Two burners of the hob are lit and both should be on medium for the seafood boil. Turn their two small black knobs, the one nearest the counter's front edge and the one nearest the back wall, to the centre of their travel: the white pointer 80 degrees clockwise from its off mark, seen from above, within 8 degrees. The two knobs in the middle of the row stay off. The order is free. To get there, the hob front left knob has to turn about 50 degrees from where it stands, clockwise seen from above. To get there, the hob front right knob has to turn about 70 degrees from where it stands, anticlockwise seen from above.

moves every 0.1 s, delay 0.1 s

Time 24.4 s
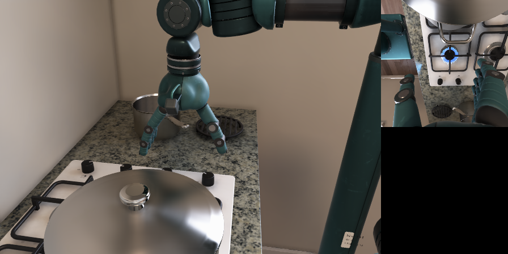C527 R496581391500600500401500517126t500424645i535574647m512574647r488574647l465574647

hold
R501501504t500503500i500496500m500496500r500496500l500496500
R503502510500499500500t500507500i500493500m500493500r500493500l500493500
R506504518500497500500t500510500i500490500m500490500r500490500l500490500
R509506525500496500500t500510500i500490500m500490500r500490500l500490500
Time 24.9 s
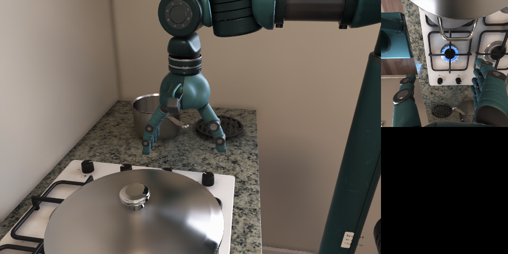C527 R497581394500600500401500516121t500429645i535568647m512568647r488568647l465568647

R512510533500494500500t500509499i500489499m500489499r500489499l500489499
R514514541500491500500t500508499i500489499m500489499r500489499l500489499
R515517544500489500500t500507500i500489500m500489500r500489500l500489500
R515520545501488500500t500506499i500490500m500490500r500490500l500490500
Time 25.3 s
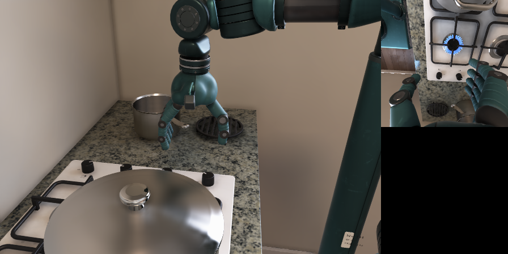C527 R502586407500600499400500506098t500438645i535555646m512555646r488555646l465555646

R515523543501488500500t500507499i500489500m500489500r500489500l500489500
R514527542501487500500t500508499i500488500m500488500r500488500l500488500
R513531538500486500500t500510500i500488500m500488500r500488500l500488500
R512534535500486500500t500510500i500488500m500488500r500488500l500488500
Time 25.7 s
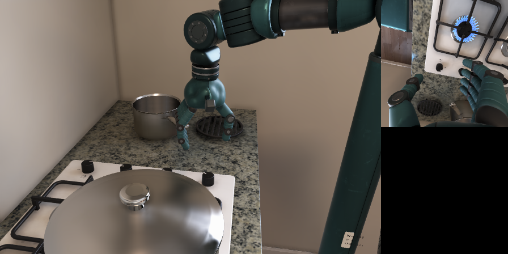C527 R507594422500600500400500492082t500444645i535544646m512544646r488544646l465544646

R511538530501487500500t500511500i500495500m500495500r500495500l500495500
R509542526501488500500t500511500i500495500m500495500r500495500l500495500
R506545519501489500500t500511500i500496500m500496500r500496500l500496500
R505545514500491500500t500510500
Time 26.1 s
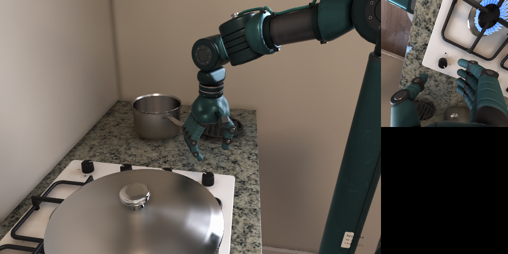C527 R512611436500600499404500472061t500455645i535534647m512534647r488534647l465534647

R503542508501493500500t500507500i500499500m500499500r500499500l500499500
R502539505501495500500t500508499i500496500m500496500r500496500l500496500
R500531501t500501500i500499500m500499500r500499500l500499500
R500526500500499500500t500503500
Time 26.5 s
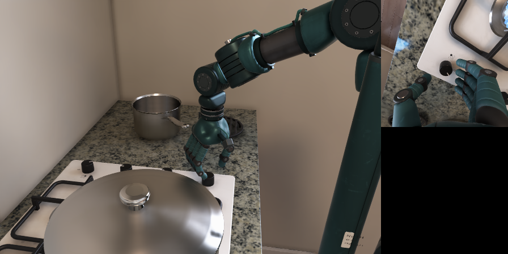C527 R514627439500600500407500463049t500463644i535531647m512531647r488531647l465531647

R500519500t500505500i500497500m500497500r500497500l500497500
R500514500i500496500m500496500r500496500l500496500
R500507500t500505500
Rt500505500
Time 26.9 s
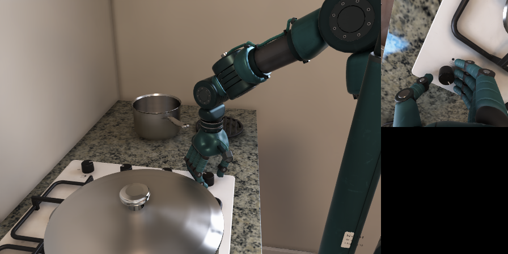C527 R513634439500600500407500463043t500466644i535528647m512528647r488528647l465528647

Rt500502500
R500500500t500507498i500497499m500497499r500497499l500497499
Rt500515496i500494499m500493499r500494499l500494499
Rt500524492i500490498m500489498r500490498l500490498
Rt500527489i500489497m500487497r500488497l500489497
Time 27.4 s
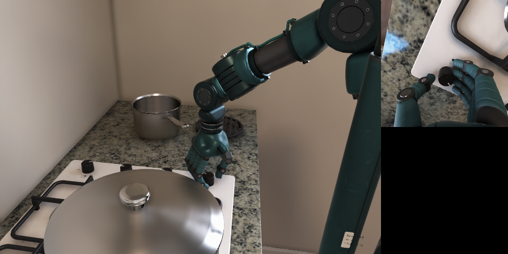C527 R513635439500600500407500463035t500472643i535524646m512526646r488525646l465524646

hold
Rt500522490i500491498m500483495r500485496l500491498
Rm500482495r500484496
Rt500522491
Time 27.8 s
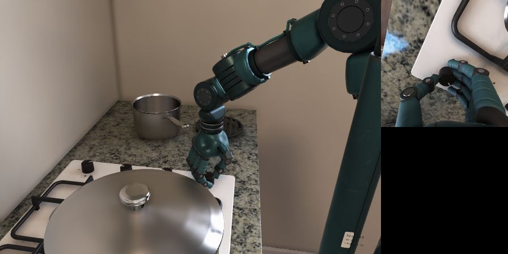C527 R514635439500600500407500463025t500480641i535513643m512525646r488523646l465513643

Rm500481495r500483495
Rt500523490i500498500l500498500
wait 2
R500500500500508499500
R500500500500517499500
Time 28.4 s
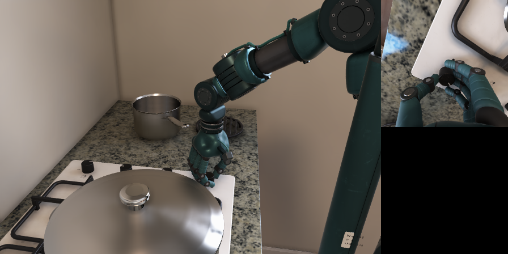C527 R514635439499600500407500463025t500481642i535508643m512525647r488523646l465508643

R500500499500528500500
R500500499500535500500
R500500499500540500500
R500500499500540499500
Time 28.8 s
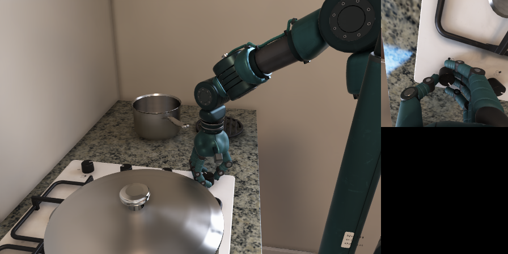C527 R514635438499600500400499494025t500481642i535508643m512525647r488523646l465508643

R500500499500533499500
R500500500500525500500
R500500500500514500500
R500500501500506500500
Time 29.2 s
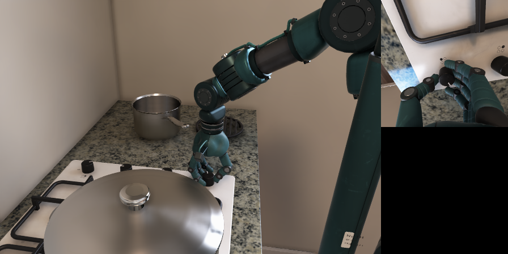C527 R514635438500600500408500539025t500481642i535508643m512525647r488523646l465508643

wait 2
Rt500517493m500485496r500486497
R500499501t500506498m500495499r500495499
Rt500499500m500501500r500501500
R500498501i500501500l500501500
Ri500502500m500501500l500502500
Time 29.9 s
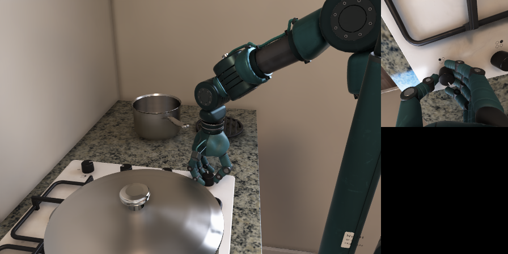C527 R514634438499600500410500544027t500480642i535508643m512526647r488524647l465508643

R500496500t500500499r500501500
R500491500t500498500i500504501m500503500r500503500l500504501
R499483500t500492501i500511502m500506500r500506500l500511502
R494476501500501500500t500485501i500519503m500509499r500509500l500519503
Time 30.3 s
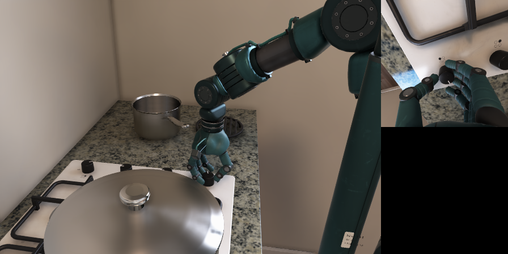C527 R514633438500600500410500544030t500478642i535510643m512527647r488525647l465510643

R485472502501503500500t500488502i500519503m500506500l500519503
R469476504501505501500t500492501i500514502m500502499r500504500l500514502
R454484506501507502500m500499500r500501500
R444494508501508503500r500499499
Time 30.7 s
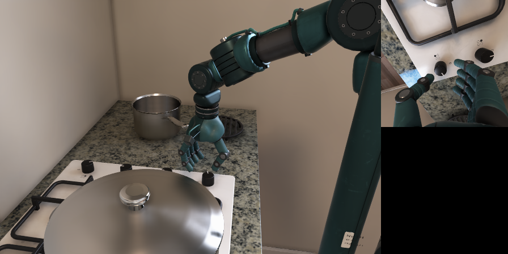C527 R508623439499600501412499547048t500467644i535529646m512534647r488533647l465529646

R441499508501509503500i500502500m500499500r500499500l500502500
R441501508501509504500
R442501508501510504500
R442501508501510504500
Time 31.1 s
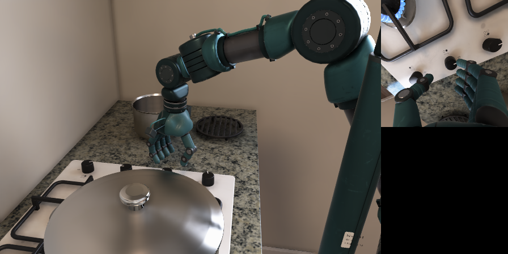C527 R486621443496600502418495557048t500466644i535532646m512533647r488533647l465532646

R441502509501511504500
R442502508501511505500
R442502508501511505500
R442502508501510505500
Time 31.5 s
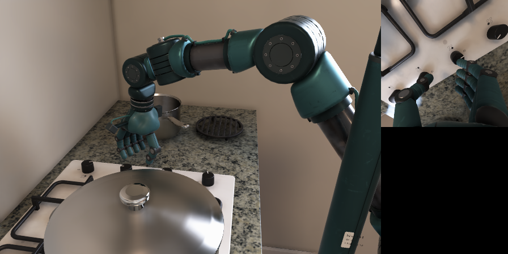C527 R463622446491600505427491568048t500466644i535532646m512533647r488532647l465532646

R443502509501509504500
R446503508501508504500
R449505507500506503500
R457510507500505503500
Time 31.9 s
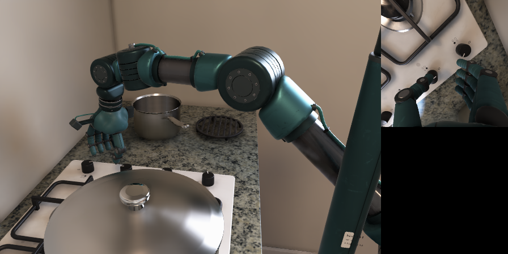C527 R440622450487599507437487577048t500466644i535532646m512533647r488532647l465532646

R464517506500504502500
R476521504
R487524503500501501500t500501500i500499500m500499500r500499500l500499500
R495519503t500504500i500496500m500495500r500495500l500496500
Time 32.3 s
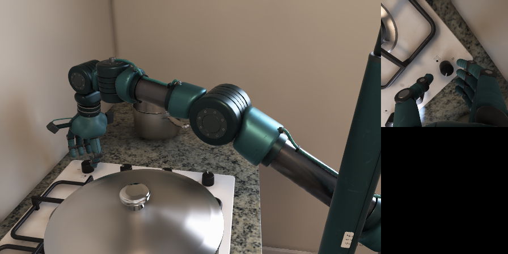C527 R426628452486599507442485580048t500466644i535532646m512533647r488532647l465532646

R498514502i500495500l500495500
R499508501t500502500i500499500m500499500r500499500l500499500
Rt500510498i500497499m500497499r500497499l500497499
Rt500501500i500499500m500498500r500499500l500499500
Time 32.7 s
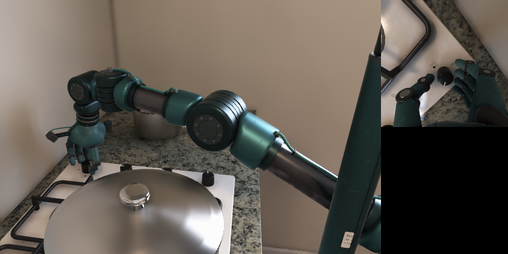C527 R425634453485599508442485580042t500469644i535529647m512529647r488529647l465529647

Rt500505500i500498500m500497500r500497500l500498500
Rt500498501i500500501m500500501r500500501l500500501
Rt500502501i500497500m500497500r500497500l500497500
Rt500505501i500494500m500494500r500494500l500494500
Rt500509501i500490500m500490500r500490500l500490500
Rt500508500i500492500m500492500r500492500l500492500
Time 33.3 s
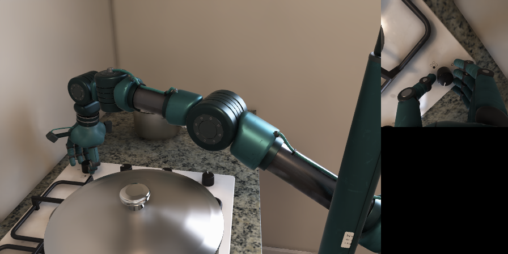C527 R425634453485599508442485580034t500473644i535526647m512526647r488525647l465526647

Rt500512496i500496499m500495499r500496499l500496499
Rt500522490i500495497m500491496r500492496l500495497
Rt500529485i500492496m500488495r500489495l500492496
Rm500487495
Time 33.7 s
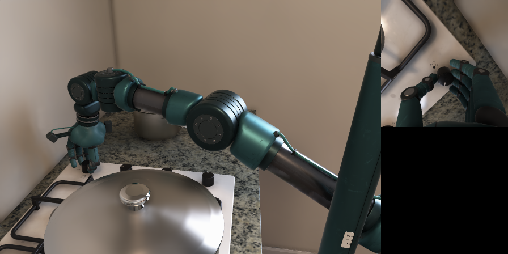C527 R425634453485599508442485580026t500477644i535518646m512522647r488521647l465518646

Rt500529486i500493498m500484495r500485495l500493498
Rt500528487m500483495
Ri500498500l500498500
Rt500527487
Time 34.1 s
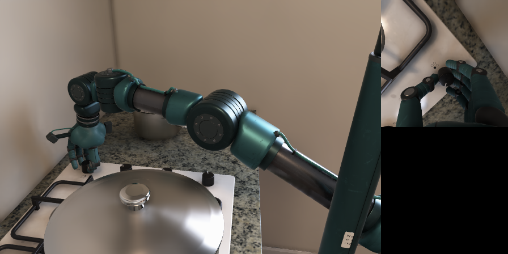C527 R425635453485599508442485580025t500479643i535509642m512523647r488522646l465509642

R499499501501498500500
R499499502502492500500
R499499502503485499500
R499499502504476498500
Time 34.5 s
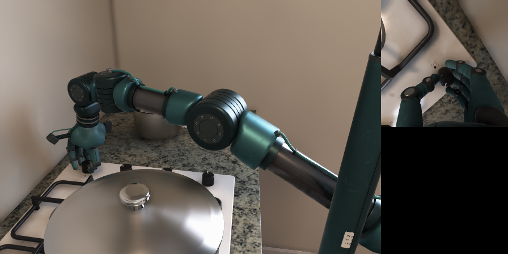C527 R425635453485599508437484576025t500479643i535509643m512523647r488522646l465509643

R499499502505468498500
R499499502506461497500
R499499502507457497500
R498499501507455497500
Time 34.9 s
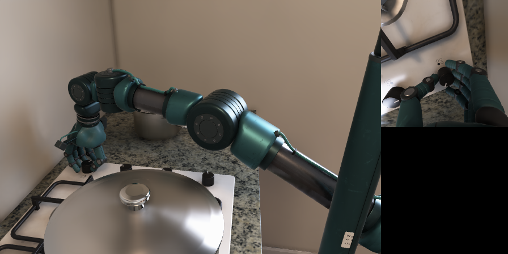C527 R425635453485599508410483541025t500479643i535509643m512523647r488522646l465509643

R498498501507456497500
R498498501507459497500
R498499500506466498500
R498499500505474499500
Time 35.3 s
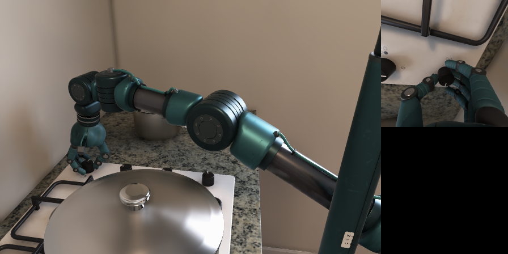C527 R425635454485599507402486485025t500479643i535509643m512523646r488522647l465509643

R498498500503483499500
R498498499502490499500
hold
R498499499
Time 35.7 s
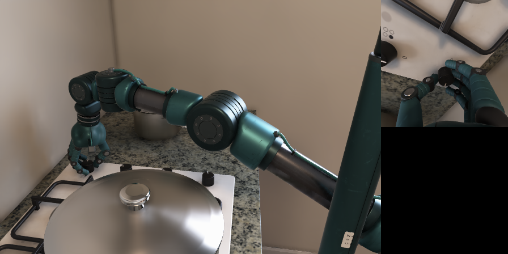C527 R425635454485599507407488465025t500479643i535509643m512523646r488522647l465509643

hold
Rt500523490m500486496r500486496
R498498499t500510497m500494499r500494499
Rt500499500m500500501r500501500
R499497499i500501500m500501500l500501500
hold
R500497499t500500499i500502500m500501499r500501499l500502500
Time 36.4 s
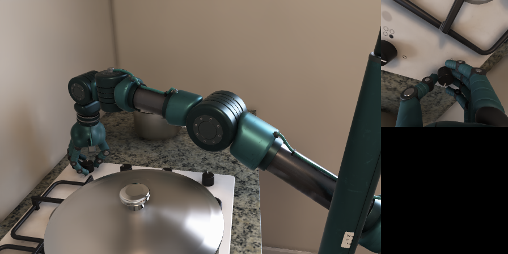C527 R425634454485599507407489464028t500477644i535510643m512524647r488523647l465510643

R500497500t500499499i500503500m500502499r500502499l500503500
R500492500t500495500i500509502m500506500r500507500l500509502
R501488499t500497500m500501500r500501500
R505480498t500495500i500510502m500503500r500503500l500510502
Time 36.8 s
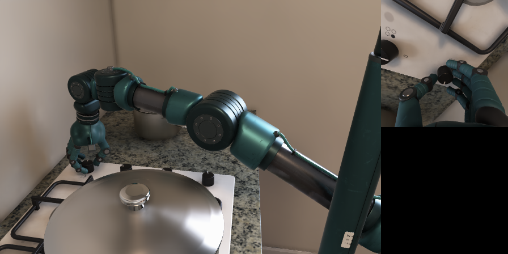C527 R425633453485599508407489464032t500475643i535513643m512526646r488526646l465513643

R509473498t500493501i500512502m500505500r500505500l500512502
R517468497t500490501i500514502m500509500r500508500l500514502
R526466496t500488500i500515501m500511500r500511500l500515501
R534467495t500487500i500515501m500512500r500512500l500515501
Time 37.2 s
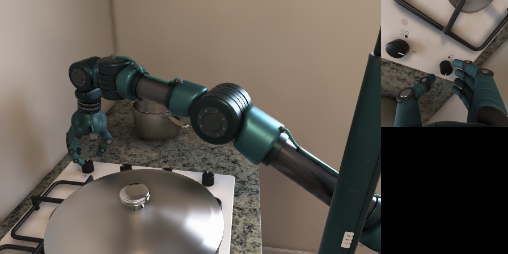C527 R428623453485599508407489464043t500470644i535526646m512531646r488531646l465526646

R535471495t500486500i500514500m500513500r500512500l500514500
R533476495t500486500i500513500m500513500r500512500l500513500
R529481496i500509500m500508500r500508500l500509500
R525486498m500503500r500504500
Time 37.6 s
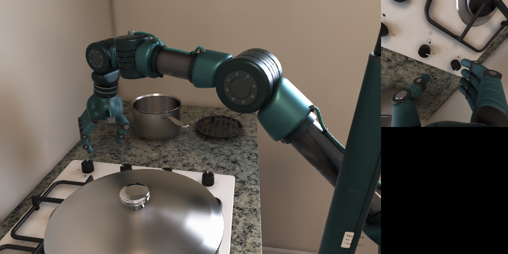C527 R441612450484598508407488464070t500457644i535543647m512545647r488544647l465543647

R519489498
R512494499
R505497499
hold
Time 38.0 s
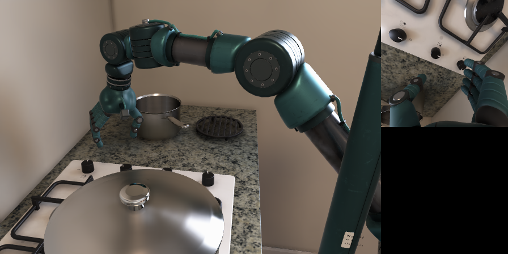C527 R449607449485598508407488464079t500451644i535547647m512549647r488548647l465547647

hold
hold
hold
hold
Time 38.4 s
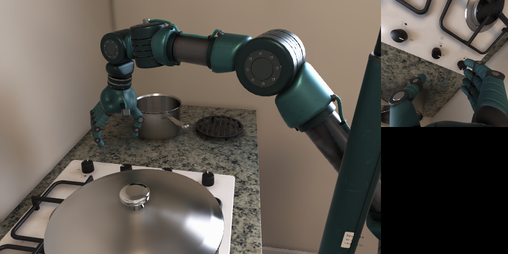C527 R449607449485599508407489464080t500450644i535547647m512549647r488548647l465547647

hold
hold
hold
hold
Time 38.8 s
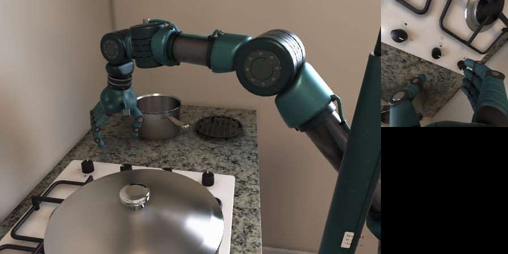C527 R449607449485599508407489464080t500450644i535547647m512549647r488548647l465547647

done
